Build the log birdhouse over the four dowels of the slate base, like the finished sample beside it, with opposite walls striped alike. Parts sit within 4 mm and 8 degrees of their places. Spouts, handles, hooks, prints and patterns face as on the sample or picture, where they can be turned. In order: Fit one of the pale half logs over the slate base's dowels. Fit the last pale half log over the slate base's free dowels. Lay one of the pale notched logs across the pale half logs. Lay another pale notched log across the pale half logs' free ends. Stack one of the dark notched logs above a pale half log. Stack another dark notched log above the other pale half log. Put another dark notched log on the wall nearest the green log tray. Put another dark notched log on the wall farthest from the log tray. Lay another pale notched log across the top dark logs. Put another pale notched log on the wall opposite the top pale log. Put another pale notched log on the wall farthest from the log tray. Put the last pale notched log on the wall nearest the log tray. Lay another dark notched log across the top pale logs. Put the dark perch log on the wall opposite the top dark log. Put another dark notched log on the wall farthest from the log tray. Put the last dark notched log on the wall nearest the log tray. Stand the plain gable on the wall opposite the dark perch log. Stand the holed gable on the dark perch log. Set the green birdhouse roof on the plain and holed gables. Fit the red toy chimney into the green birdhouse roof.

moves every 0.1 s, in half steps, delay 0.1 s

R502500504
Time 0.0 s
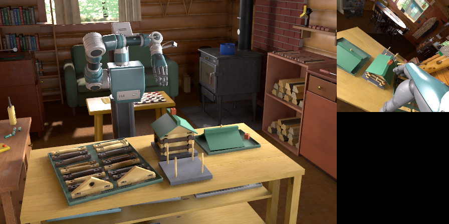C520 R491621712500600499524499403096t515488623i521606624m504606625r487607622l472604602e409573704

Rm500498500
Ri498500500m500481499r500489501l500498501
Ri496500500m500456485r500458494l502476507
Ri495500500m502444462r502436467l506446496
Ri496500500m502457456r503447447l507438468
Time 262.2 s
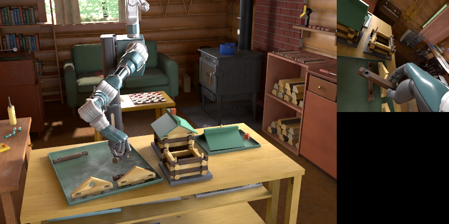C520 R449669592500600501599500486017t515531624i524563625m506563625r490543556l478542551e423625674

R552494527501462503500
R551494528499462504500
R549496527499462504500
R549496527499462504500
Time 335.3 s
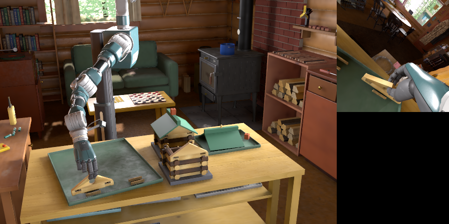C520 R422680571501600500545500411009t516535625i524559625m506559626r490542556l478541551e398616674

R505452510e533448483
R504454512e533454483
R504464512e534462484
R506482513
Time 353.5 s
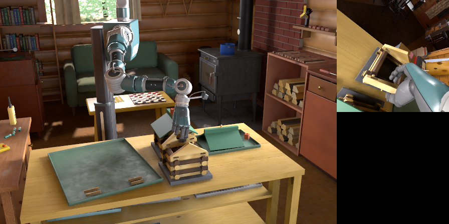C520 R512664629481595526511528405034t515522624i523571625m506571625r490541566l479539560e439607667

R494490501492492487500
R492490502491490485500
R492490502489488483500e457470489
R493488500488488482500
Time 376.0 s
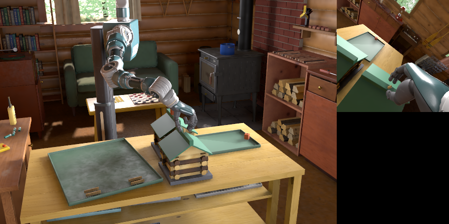C520 R516647613502600503596497527024t515527624i524566626m507567625r490540565l479539558e436598664

R496458507
R496480507
R496492507
hold
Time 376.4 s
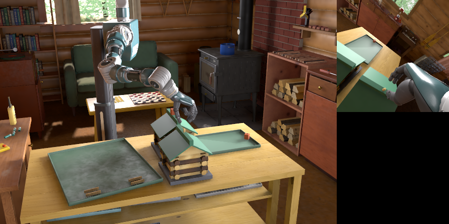C520 R516638614502600502596497527024t515527624i524566626m507567625r490540566l478539559e434594662

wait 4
R495500508
hold
R496500507
R496500507
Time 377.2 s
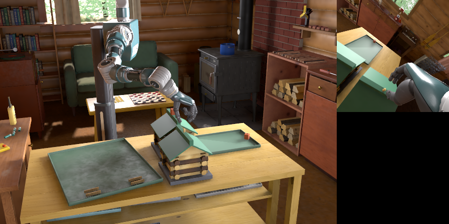C520 R516638614502600502596497527024t515527624i524566626m507567625r490540566l478539559e434594662

B501501501
B507507505
B517518514
B528530523
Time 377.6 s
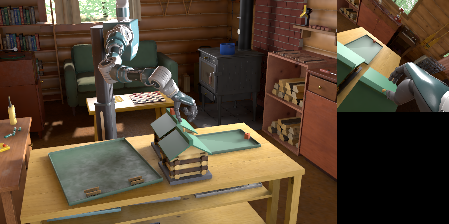C520 R517638614503600503596497527024t515527624i524566626m507567625r490540566l478539559e436594663

B534537529
B535538529
R492500505 B529532524
B519520516
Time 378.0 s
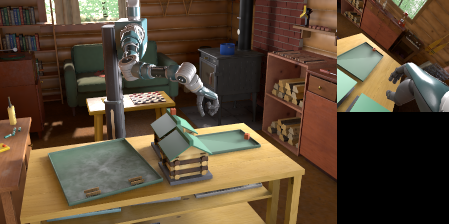C520 R549638638502600502594498535024t515527624i524566626m507567625r490540566l478539559e464593680

hold
hold
hold
hold
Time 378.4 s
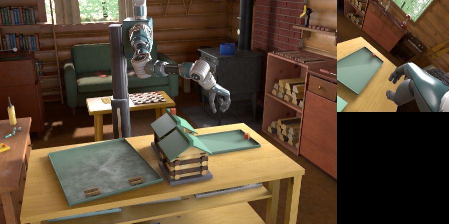C520 R555638642502600503593497537024t515527624i524566626m507567625r490540566l478539559e468593682

hold
hold
hold
hold
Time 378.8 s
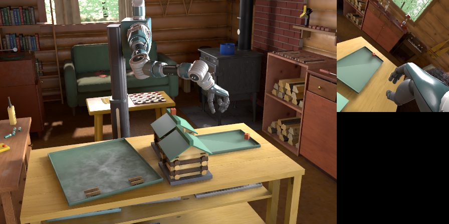C520 R554638642502600503593497537024t515527624i524566626m507567625r490540566l478539559e467593682

hold
hold
R502508518500506500500i500501500
R514520533498512499500t500497500i500503500m500503500
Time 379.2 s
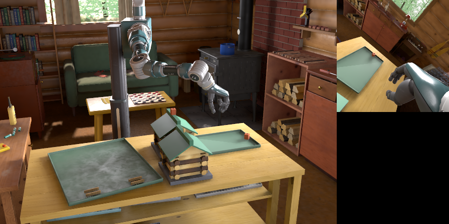C520 R554638642502600503593497537024t515527624i524566626m507567625r490540566l478539559e467593682

R529536550498520499500
R542546563498528499500
R551556572498532499500
R555558574498534499500
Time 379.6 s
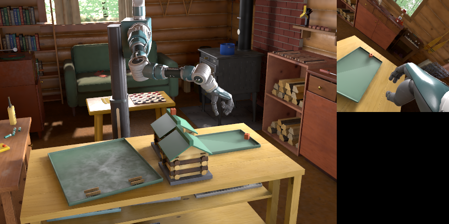C520 R561645650502600502597498524030t515524624i524569626m507569625r490540566l478539559e465597683

R555560576498534499500
R557558578500534500500
R557560578500534500500
R555560576499534502500
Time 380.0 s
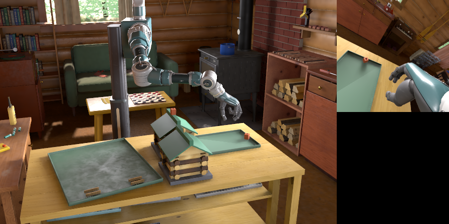C520 R573657665502600501600498500030t515524624i524569626m507570625r490540566l478539559e468605686

R555560576497534501500
R555558576498534499500
R555560576498534499500
R554560575500534500500
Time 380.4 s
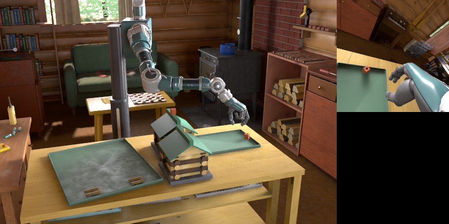C520 R586670680501600500597499476030t515524624i524569626m507570625r490540566l478539559e479617695

R553558573499532502500
R549552568497530501500
R537540553498524499500
R523528534498516499500
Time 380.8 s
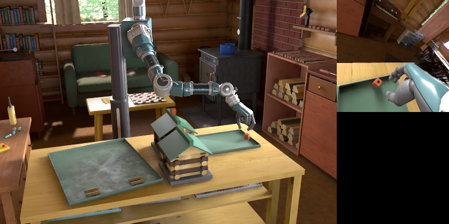C520 R598681695500600500589500454030t515524624i524569626m507570626r490540566l478539559e492627709

R509514515
R502506508500502500500
hold
hold
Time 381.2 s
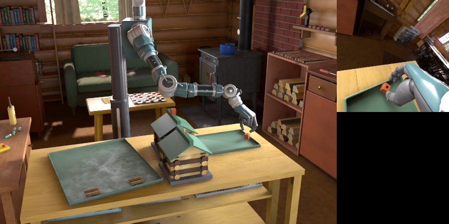C520 R602685700500600500585499448030t515524624i524569626m507570626r490540566l478539559e496629715

hold
hold
hold
R494498501
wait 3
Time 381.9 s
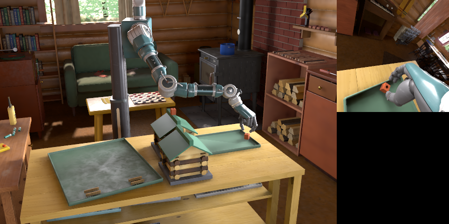C520 R601685699500600500585499448030t515524624i524569626m507570626r490540566l478539559e496629715

R499510502
R499520502
R499528502502500501500
R499528502
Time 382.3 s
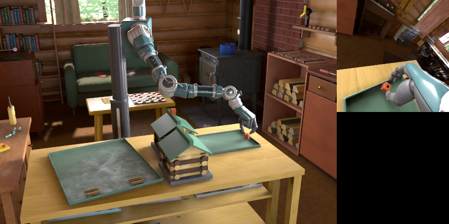C520 R602688699500600500585500448030t515524624i524569626m507570625r490540566l478539559e496629715

R496524502
R498516503
R496508502
hold
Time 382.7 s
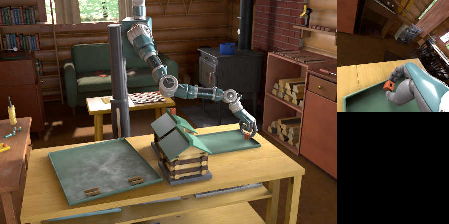C520 R602692699500600501585501448030t515524624i524569626m507570625r490540566l478539559e497630717

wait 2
R498500503t500506500i500494500m500494500
R498502503
Ri500493500
Rt500505500i500493500m500494500
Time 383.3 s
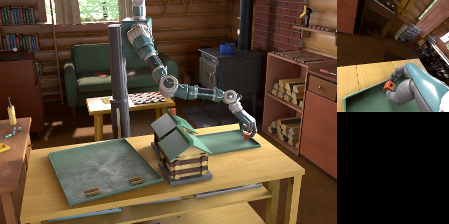C520 R602693699500600501585500448021t515529624i524564626m507565626r490540566l478539559e497630717

Rt500499500i500498500m500494500
R496496502t501503499i499497499m500498499
R496484502t501510497i499495498m499497498r500500498l501500499
R496468502t502518495i499493497m499496497r500500497l501500497
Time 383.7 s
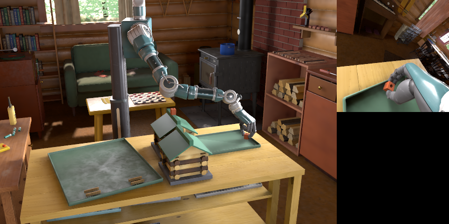C520 R602693699500600501585500448020t515527625i524562626m507562626r490540566l478539559e497630717

R496456499500502500500t502518495i499492497m499494497
R491454496i498491497m500493497r500500497
R484462487500504500500r500500497l501500498
R478468476500506500500l501500498
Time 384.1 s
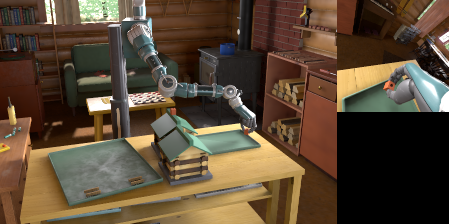C520 R601685698500600501585500447017t515530624i524562625m506562625r490540563l479539557e496629714

R465470458500508500500r500500497l500500498
R453466441500512500500l500500498
R440464427500516500500e454476449
R434460421500518500500r500501497l500501498
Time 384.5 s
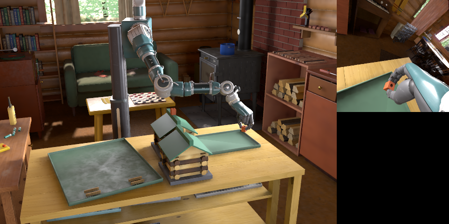C520 R593677688500600501580500440017t515530624i524561625m507562625r490540559l479539554e487626705

R431458419500518500500
R431458422500518500500
R429458423499518502500t501516495r500501499l500501499
R428458424499518502500
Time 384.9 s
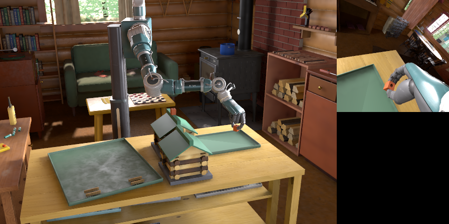C520 R581670672501600501573500431017t515530624i524561625m507562625r490541557l479540552e478621698

R426458426500518500500
R426458426500518500500t502516495r499501499l500501499
R424458427500518500500
R423458428499518502500
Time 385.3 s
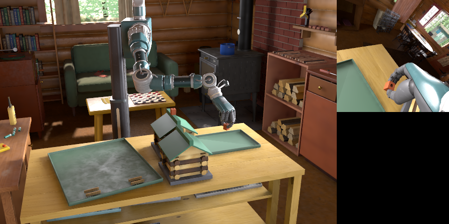C520 R566661656501600501563500423017t514530624i524561625m507562625r490542557l478541551e466613690

R422458430499518502500
R420458432500518500500
R419460433502518501500
R419460433499518502500
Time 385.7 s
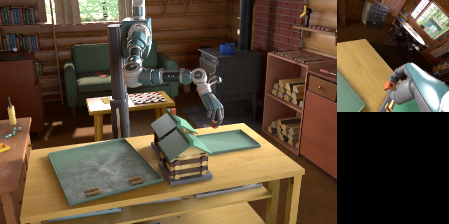C520 R547652639501600501551500414017t514530624i524561625m507562625r490542556l478542551e452603684

R417458434499518502500
R415458436500518500500
R416460438500518500500
R420462443499516502500
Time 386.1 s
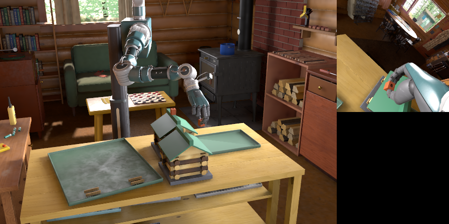C520 R530643624501600501539501408017t514530624i524561625m507562625r490542556l478542551e444603686

R432468454499514502500e489490498
R448478466499512502500
R467496481
R482510491500504500500
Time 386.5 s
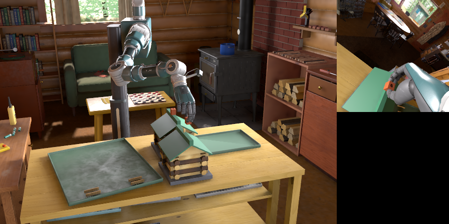C520 R517637614500600501530501405017t514530624i524561625m507562625r490542556l478542551e440603686

R493512500
R498506503
hold
hold
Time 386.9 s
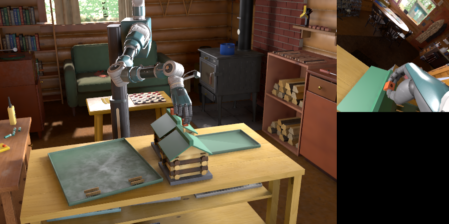C520 R516639613501600501529501404017t514530624i524561625m507562625r490542556l478542551e440604687

hold
R498504503500502500500
R495506504500506500500
R493508503498508499500
R493508503498506499500
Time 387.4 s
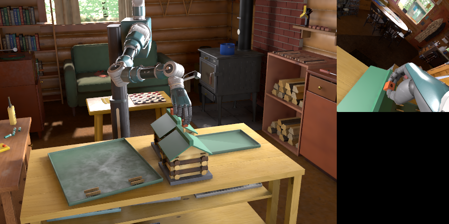C520 R515640613500600501527501404017t514530624i524561625m507562625r490542556l478542551e440604687

R496510502500504500500
R498512503
R499514504
R498514506
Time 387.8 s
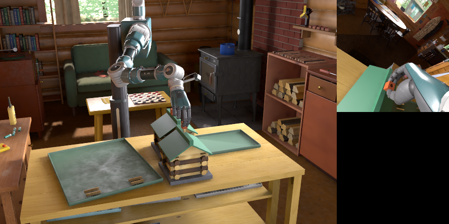C520 R515642613501600500524500403017t514530624i524561625m507562625r490542556l478542551e440605687

hold
hold
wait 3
R500502507
hold
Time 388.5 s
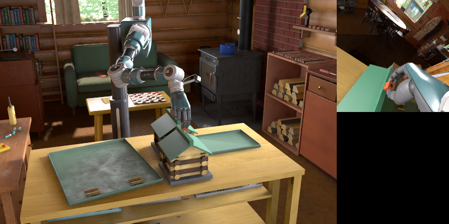C520 R515644613501600500524500403017t514530624i524561625m507562625r490542556l478542551e440605687

hold
hold
R499504504
R499510504
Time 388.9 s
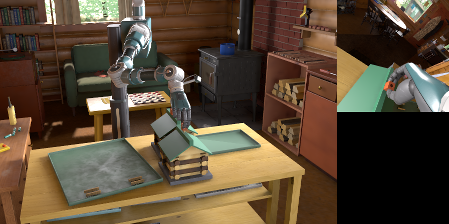C520 R515644613501600500524500403017t514530624i524561626m507562625r490542556l478542551e440605687

R499514504
R499514504
R498510506
R498506506
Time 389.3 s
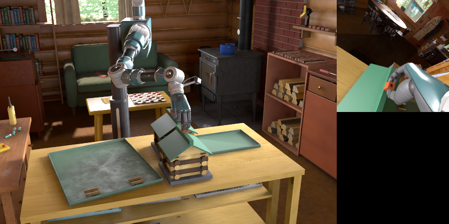C520 R515646613501600500524500403017t514530624i524561626m507562625r490542556l478542551e440606687

hold
hold
Rt501508498i500496499m499496499
R499500504t500499500i500499500m500499500
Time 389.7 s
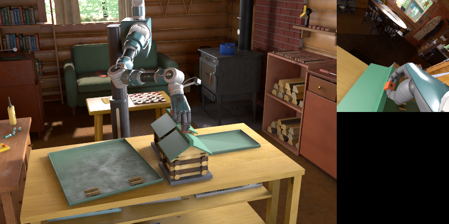C520 R515647613501600500524500403017t514530624i524561626m507562625r490542556l478542551e440606688

Ri500501500m500501500
Rt500499500i500502500m500502500
Rt500499500i500503500m500503500
Rt500498500i500503500m500503500
Rt501495500i500506500m500505500r500500503l500499503
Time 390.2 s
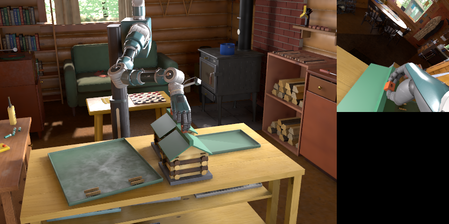C520 R515647613501600500524500403022t514528624i524564626m506565626r490542556l478542551e440606688

Rt501497500r500499504
Rr500498507l501498506
Rt501499500i500502500m500502500l501499503
R497498505t500493500i500507500m500507500r500500504
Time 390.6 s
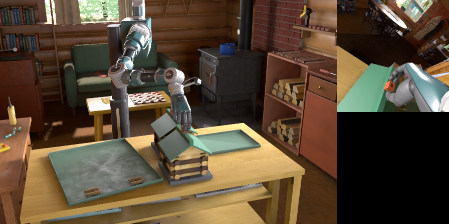C520 R515647613501600500524500403030t515524624i524569626m506569626r490541560l478541554e440606688

R498490506t500487500i500512500m500512500r500500502l500500502
R498474506t500486500i500513500m500513500r500500502
R499454504r500500502
R494432506l500500501
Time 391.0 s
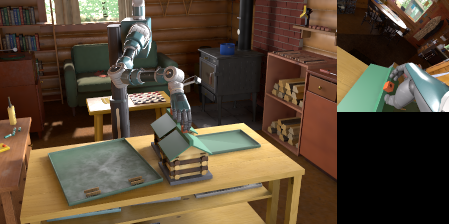C520 R515643613501600500524500403055t515512624i524582626m507582626r490540565l478540558e440605687

R483424508e503474488
R459438512l501500501
R432460513
R410478513l501499501
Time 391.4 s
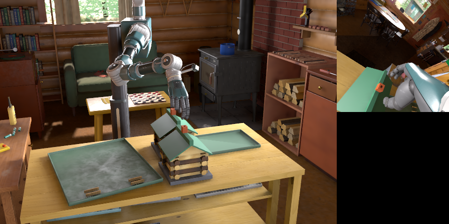C520 R511630614501600500524500403060t515509624i524584626m507584626r490541565l478540558e438603687

R402486515
R402490515e453522529
R408492514499500502500e456514527
R426494511
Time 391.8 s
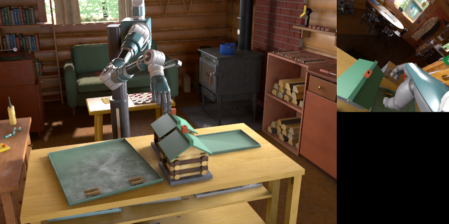C520 R492627616501600500524500403060t515509624i524584626m507584626r490541566l479539559e428610694

R450496511
R478498507
R495500504
hold
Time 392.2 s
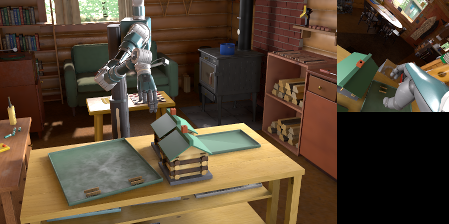C520 R480626618501600500524500403060t515509624i524584626m507584626r490541566l479539559e422613698

hold
hold
hold
R503500502
hold
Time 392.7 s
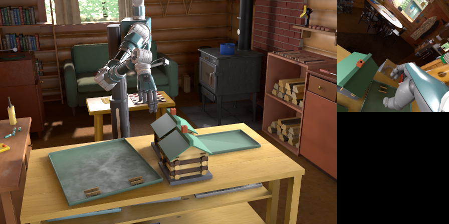C520 R480626617500600500524500403060t515509624i524584626m507584626r490541566l479539559e422613698

hold
R502500504
hold
hold
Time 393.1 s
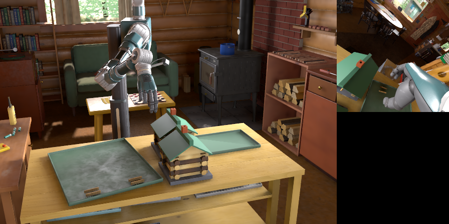C520 R480626617500600500524500403060t515509624i524584626m507584626r490541566l479539559e422612698

hold
hold
hold
hold
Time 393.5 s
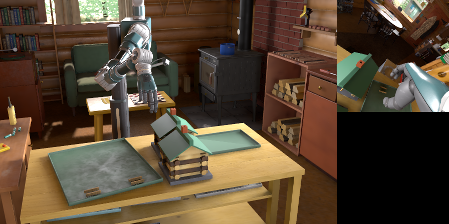C520 R480626617500600500524500403060t515509624i524584626m507584626r490541566l479539559e422612698

done
